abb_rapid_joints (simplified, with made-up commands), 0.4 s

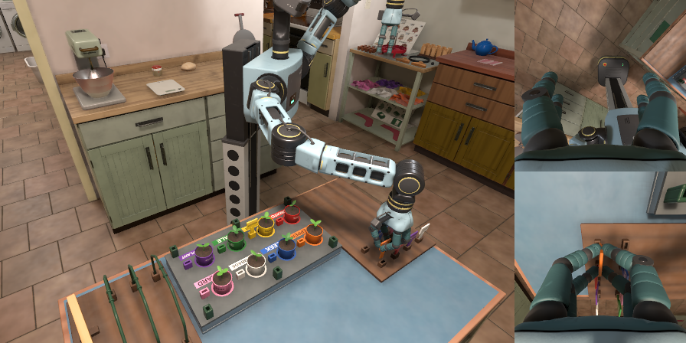R joints 79 60 -80 62 -95 88 36, 535 -486 102, 0 0 -100, -82 58 0, 0, tips 19 -6 131, 19 9 131, -19 7 130, -19 -8 130. L joints 158 30 -127 82 -37 105 -51, 416 186 464, 0 0 -100, 0 -100 0, 112, tips 19 66 131, 19 -66 131, -19 -66 131, -19 66 131. Torso joints 691. Base. Camera 422 -1180 753, -30 77 -57, 93 37 1
T_ROB_R: MoveAbsJ [79.4,60.4,-79.6,61.7,-95.4,88.4,36.0], v10, fine, tool0;
T_ROB_R: g_MoveTo 0.0;
T_ROB_R: Set_thumb [18.7,-5.5,130.8];
T_ROB_R: Set_index [18.6,9.4,130.7];
T_ROB_R: Set_middle [-18.6,6.9,130.4];
T_ROB_R: Set_ring [-18.6,-8.3,130.2];
T_ROB_L: MoveAbsJ [158.2,30.2,-127.1,81.5,-36.8,105.4,-51.0], v10, fine, tool0;
T_ROB_L: g_MoveTo 111.7;
T_ROB_L: Set_thumb [18.6,66.1,131.0];
T_ROB_L: Set_index [18.6,-66.1,131.0];
T_ROB_L: Set_middle [-18.6,-66.1,131.0];
T_ROB_L: Set_ring [-18.6,66.1,131.0];
Set_torso [690.7];
Set_base [0.0,0.0,0.0];

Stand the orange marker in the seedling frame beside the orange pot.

T_ROB_R: MoveAbsJ [80.6,82.7,-76.5,89.0,-91.4,94.4,41.3], v300, fine, tool0;
T_ROB_R: Set_thumb [18.6,5.2,126.1];
T_ROB_R: Set_index [18.6,-7.1,123.0];
T_ROB_R: Set_middle [-18.6,-7.1,123.2];
T_ROB_R: Set_ring [-18.6,5.8,123.3];
T_ROB_L: MoveAbsJ [158.2,30.2,-127.1,81.4,-36.8,105.4,-51.0], v10, fine, tool0;
Set_base [0.1,0.0,0.0];
